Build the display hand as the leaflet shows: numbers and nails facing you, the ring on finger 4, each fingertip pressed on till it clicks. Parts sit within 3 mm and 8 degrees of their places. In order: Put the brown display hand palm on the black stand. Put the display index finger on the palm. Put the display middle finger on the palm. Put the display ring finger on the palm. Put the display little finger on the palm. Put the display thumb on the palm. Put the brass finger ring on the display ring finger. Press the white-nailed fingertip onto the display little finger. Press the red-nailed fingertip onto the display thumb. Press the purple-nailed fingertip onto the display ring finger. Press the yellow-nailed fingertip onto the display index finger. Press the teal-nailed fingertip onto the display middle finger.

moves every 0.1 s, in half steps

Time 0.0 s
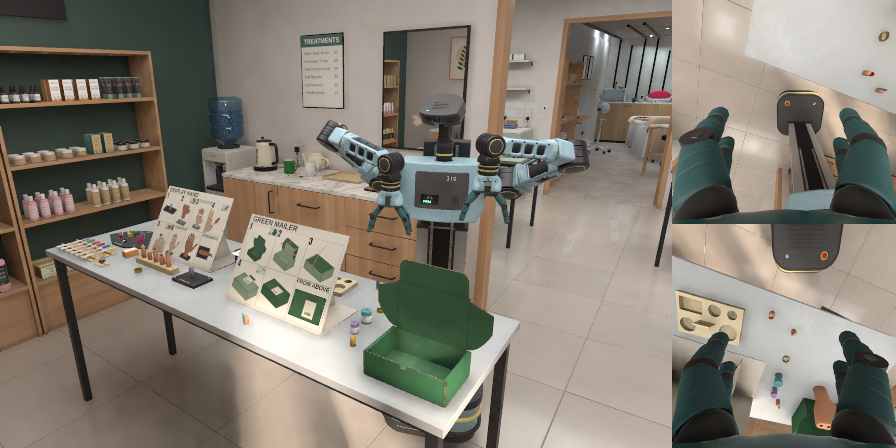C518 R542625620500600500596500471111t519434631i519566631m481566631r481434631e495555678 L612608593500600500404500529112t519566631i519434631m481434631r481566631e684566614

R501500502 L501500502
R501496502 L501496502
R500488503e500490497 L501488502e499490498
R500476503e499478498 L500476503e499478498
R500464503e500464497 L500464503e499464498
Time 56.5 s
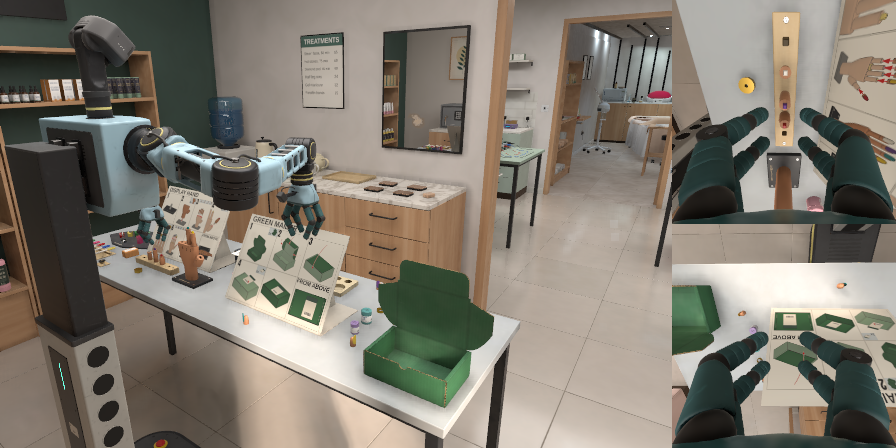C518 R475603550500600500419500559031t519476631i519524631m481524631r481476631e447554479 L317652676500600499559501581032t519524631i519476631m481476631r481524631e263550651

L449568536502500499500
L475558517
L490548506
L497532499
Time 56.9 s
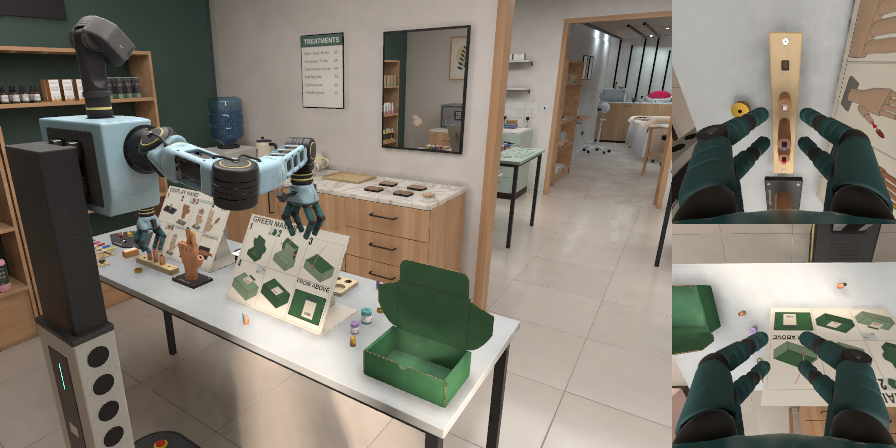C518 R475603550500600500419500559031t519476631i519524631m481524631r481476631e447554479 L313663680500600499559501581032t519524631i519476631m481476631r481524631e265554652

L499520498
L499510498
L499506498
hold
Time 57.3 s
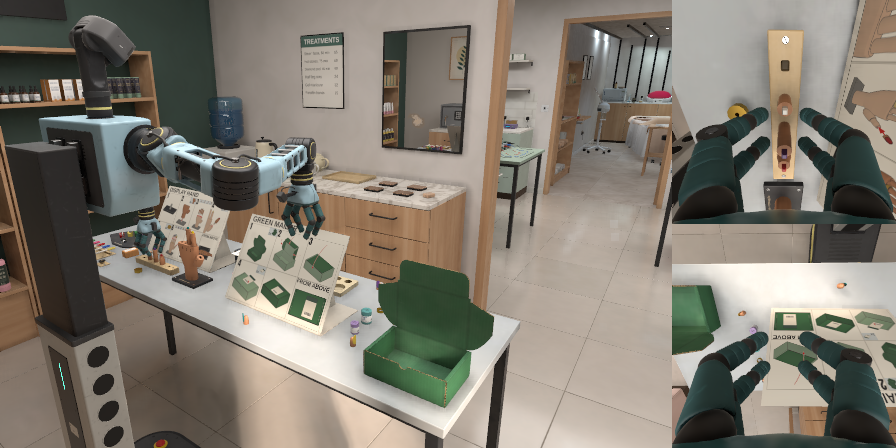C518 R475603550500600500419500559031t519476631i519524631m481524631r481476631e447554479 L313665680500600499559500581032t519524631i519476631m481476631r481524631e267555653

hold
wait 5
Lm500509501r500490501
hold
Lm500510501r500490500
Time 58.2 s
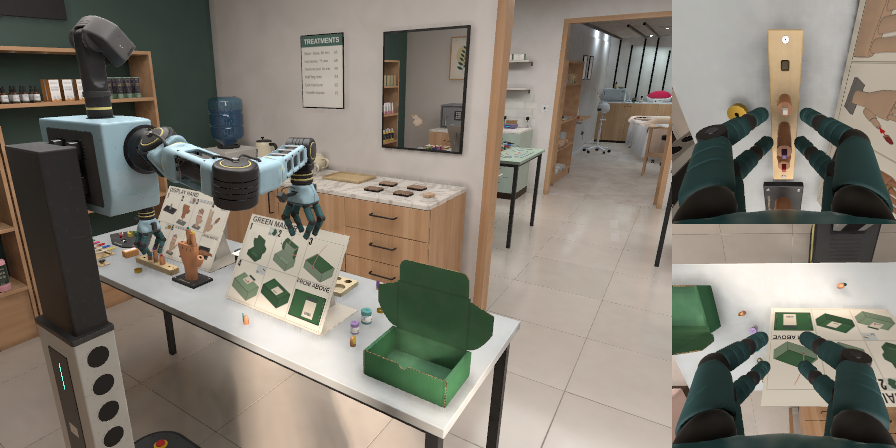C518 R475603550500600500419500559031t519476631i519524631m481524631r481476631e447554479 L313665680500600500559500581032t519524631i519476631m481482632r481518632e267555653

Lm500510499r500490499
Lm500510498r500490498
Lm500514497r500487497
Lr500486496
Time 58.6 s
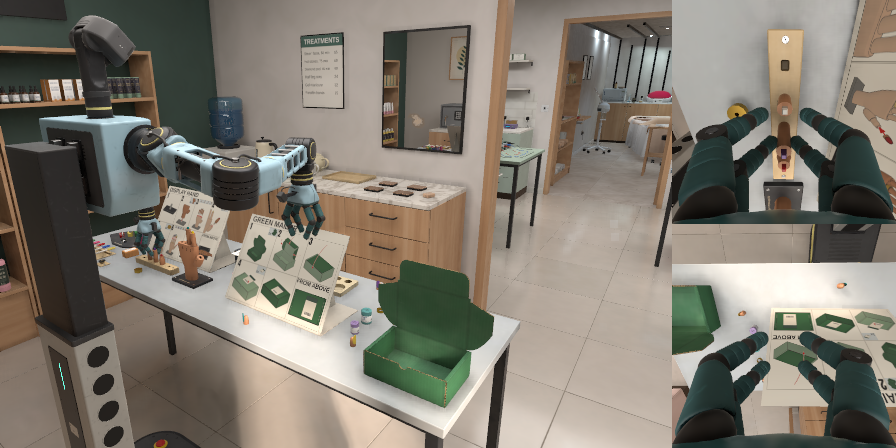C518 R475603550500600500419500559031t519476631i519524631m481524631r481476631e447554479 L313665680500600500559500581032t519524631i519476631m481486633r481514633e267555653

Lm500513496
hold
hold
L499484498
L499464498
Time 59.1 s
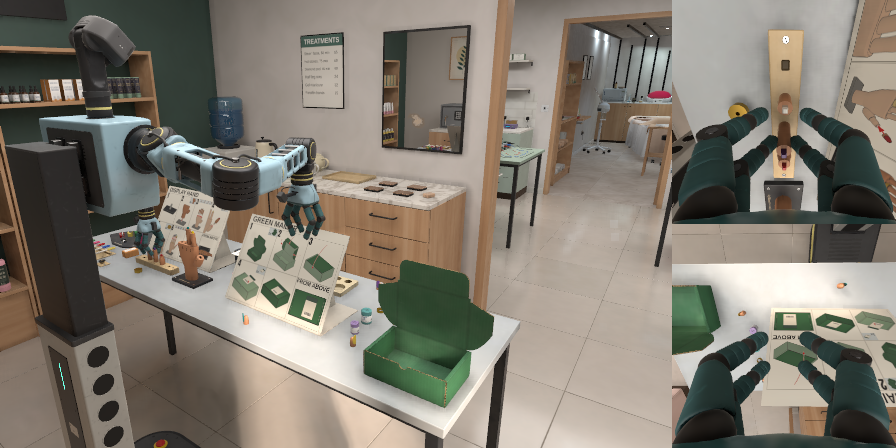C518 R475603550500600500419500559031t519476631i519524631m481524631r481476631e447554479 L313663680500600499559500581032t519524631i519476631m481486634r481514634e266555652

L500442500
L501426497
L512416488
L528408476
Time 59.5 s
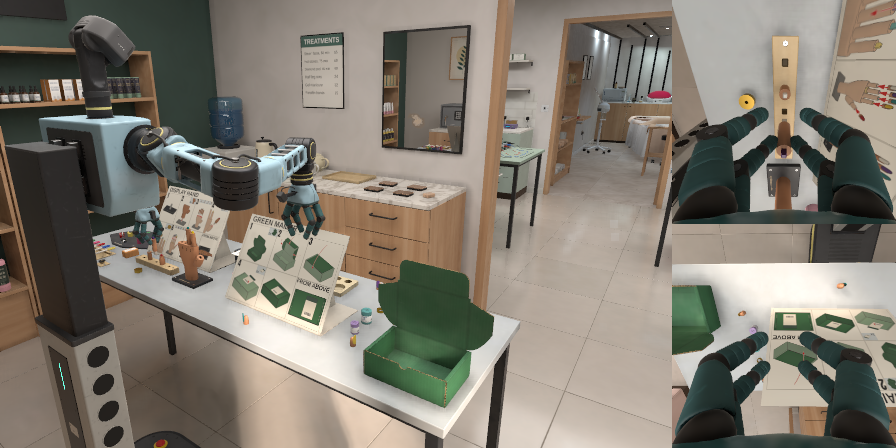C518 R475603550500600500419500559031t519476631i519524631m481524631r481476631e447554479 L314651679500600500559500581032t519524631i519476631m481486634r481514634e260551649

L560412456
L585418436
L604424422e536486527
L608426417e553484536
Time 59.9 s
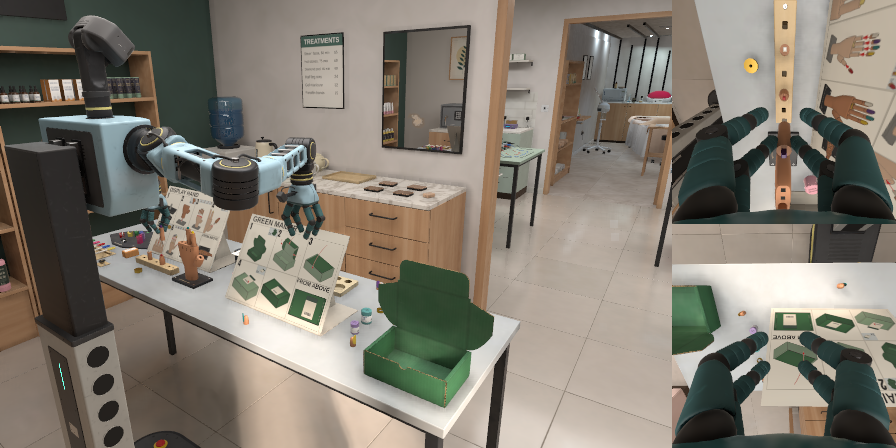C518 R475603550500600500419500559031t519476631i519524631m481524631r481476631e447554479 L329637668500600500559500581032t519524631i519476631m481486634r481514634e261549650

L610428416
L607428415
L602432418
L593438426
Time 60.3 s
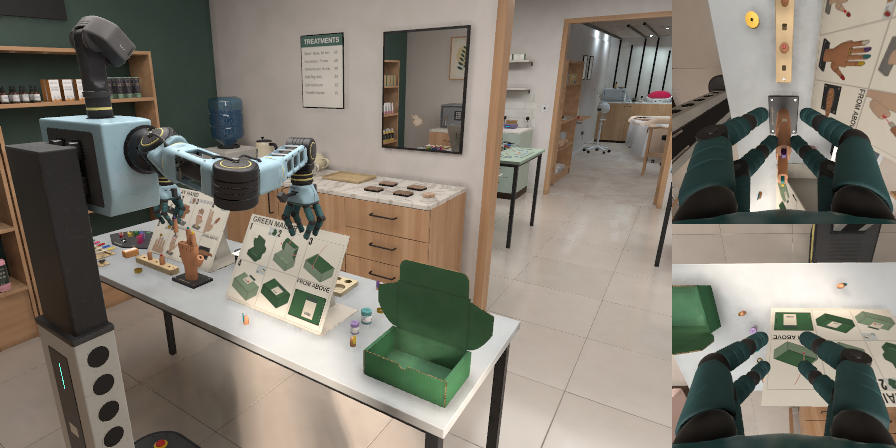C518 R475603550500600500419500559031t519476631i519524631m481524631r481476631e447554479 L347624655500600500559500581032t519524631i519476631m481486634r481514634e272546657

L570464443
L547488462
L522512479
L506524491
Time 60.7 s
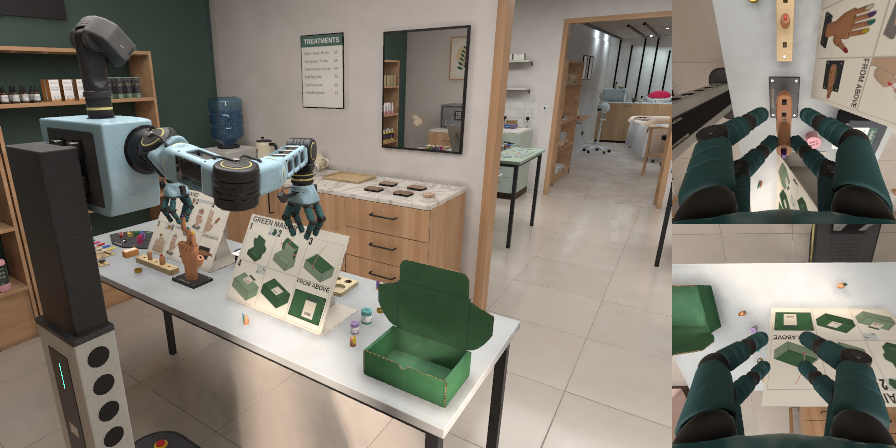C518 R475603550500600500419500559031t519476631i519524631m481524631r481476631e447554479 L356623648500600500559500581032t519524631i519476631m481486634r481514634e283545660

L498524497
L497518499
L497510499
L500506500
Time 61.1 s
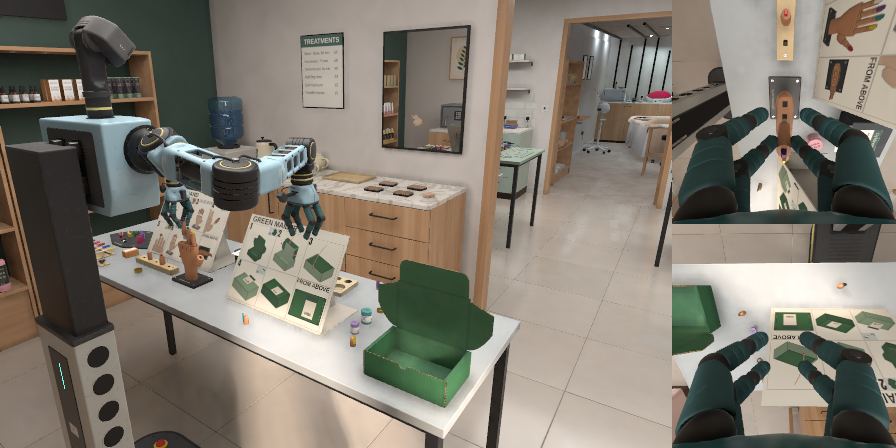C518 R475603550500600500419500559031t519476631i519524631m481524631r481476631e447554479 L355626648500600500559500581032t519524631i519476631m481486634r481514634e284547660

hold
hold
L497500499
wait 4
L497506499500502500500e506496501
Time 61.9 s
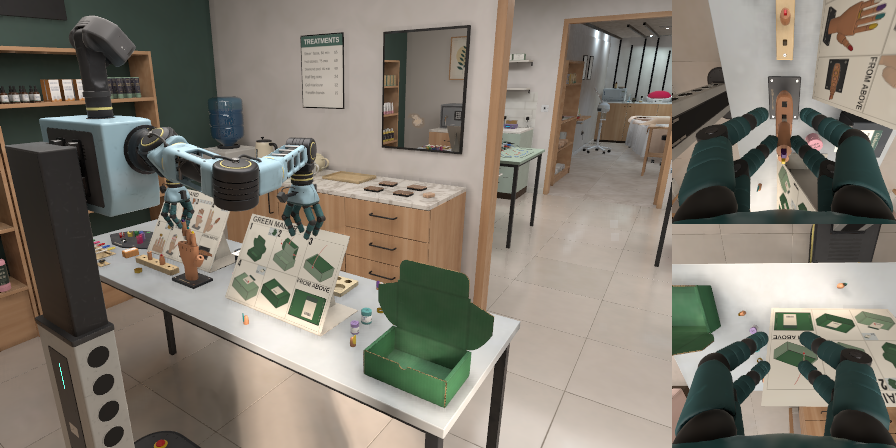C518 R475603550500600500419500559031t519476631i519524631m481524631r481476631e447554479 L356626648500600500559500581032t519524631i519476631m481486634r481514634e284547660

L497514499
L497518499
L496518498
L497514499
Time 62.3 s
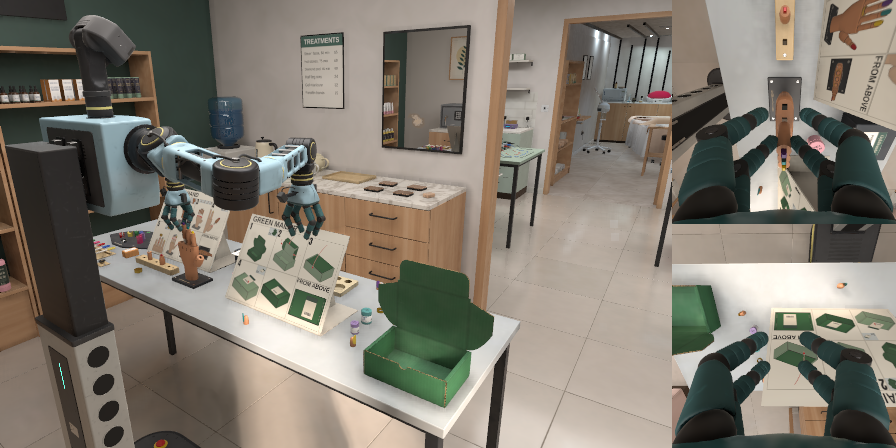C518 R475603550500600500419500559031t519476631i519524631m481524631r481476631e447554479 L356629648500600499560500580032t519524631i519476631m481486634r481514634e285547661

L497512499
hold
hold
hold
hold
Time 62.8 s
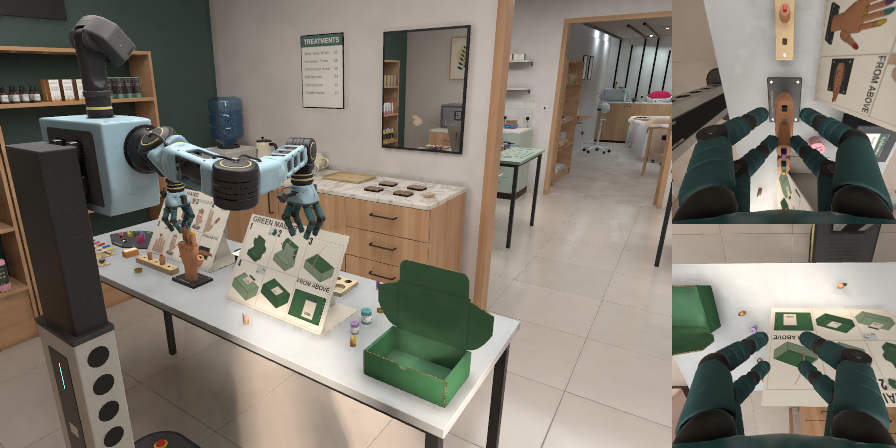C518 R475603550500600500419500559031t519476631i519524631m481524631r481476631e447554479 L356630648500600500560500580032t519524631i519476631m481486634r481514634e285548661

L497510499
L497518499
L497520499
L499516498
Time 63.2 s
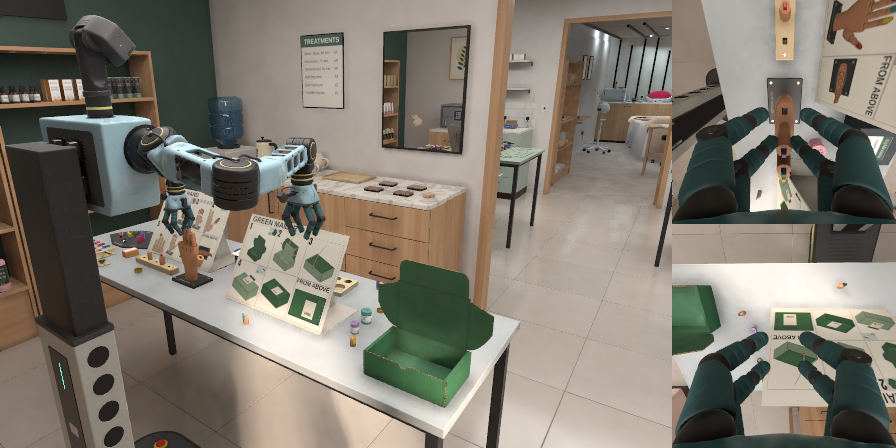C518 R475603550500600500419500559031t519476631i519524631m481524631r481476631e447554479 L355633648500600499560500580032t519524631i519476631m481486634r481514634e286549661

L499510498502502499500
hold
hold
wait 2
Lm500506498r500493498
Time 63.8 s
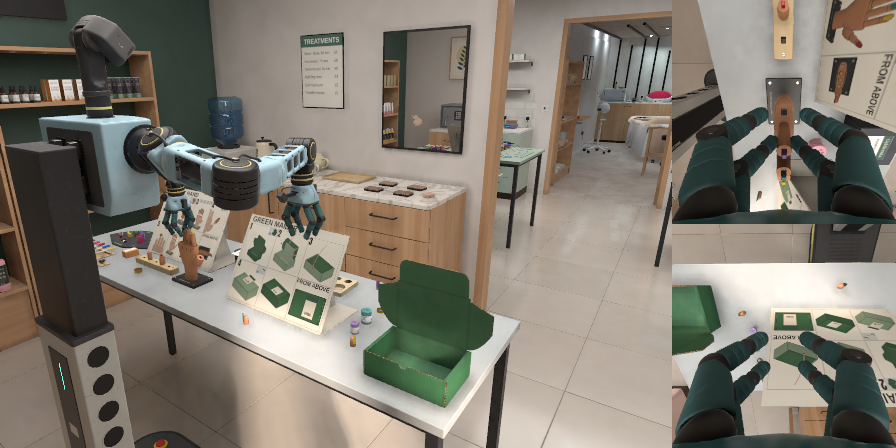C518 R475603550500600500419500559031t519476631i519524631m481524631r481476631e447554479 L356634648501600500561500580032t519524631i519476631m481486634r481514634e286549661

L496498498m500500501r500501500
L496492498t500502500i500498500m500498500r500502500
L497482499t500505500i500495500m500496499r500504499
L497462499t500503500i500497500m500496499r500504499
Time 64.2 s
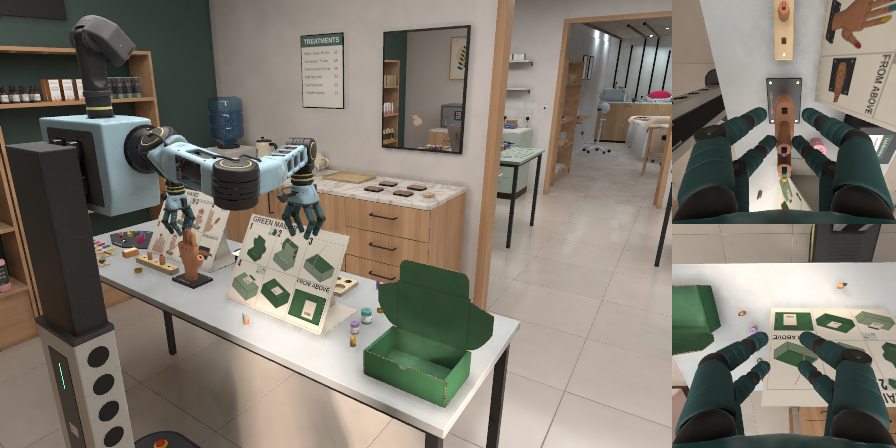C518 R475603550500600500419500559031t519476631i519524631m481524631r481476631e447554479 L356632648500600500561500580038t519527631i519473631m481483633r481517633e285549661

L492442502t500498500i500501500m500494499r500506499
L472432520i500503500m500490499r500509499
L448442537m500493498r500506498
L420484556498498501500m500497498r500503498
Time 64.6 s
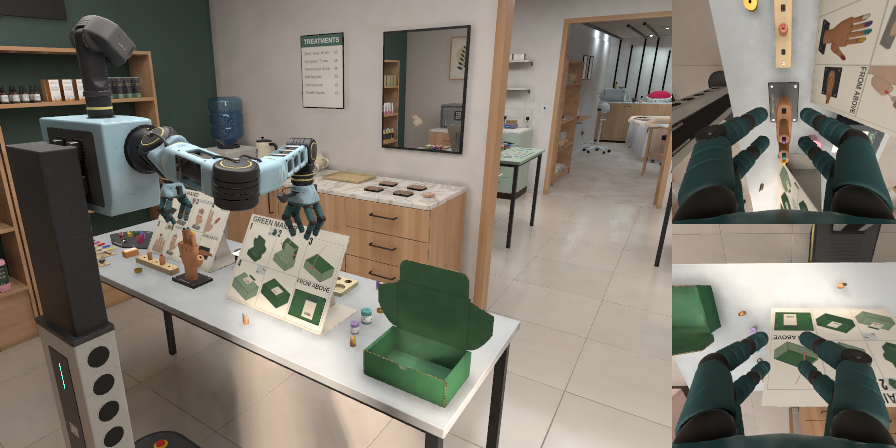C518 R475603550500600500419500559031t519476631i519524631m481524631r481476631e447554479 L352623651501600500561499580033t519524631i519475631m481475632r481525632e278545659

L402530570r500500499
L393570575
L395586577r500499500
L396594576
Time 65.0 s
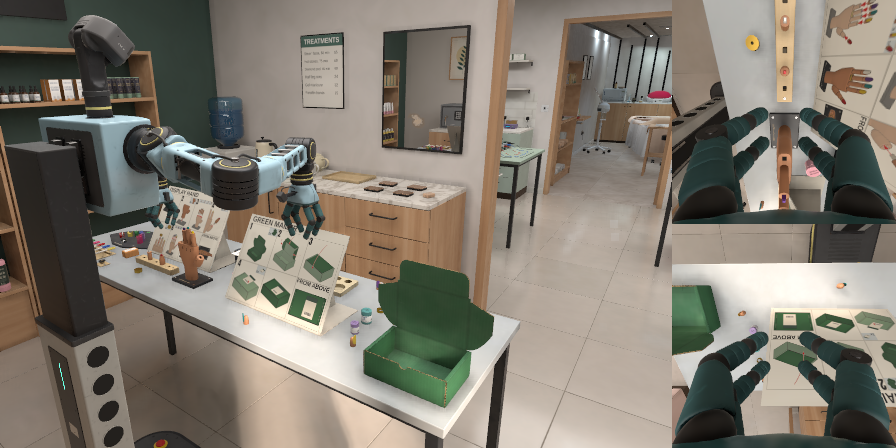C518 R475603550500600500419500559031t519476631i519524631m481524631r481476631e447554479 L333633665501600499560501580032t519524631i519476631m481475631r481525631e265548652

L398594575503498501500
L397596573m500501500e480508487
L399594572
L404590569
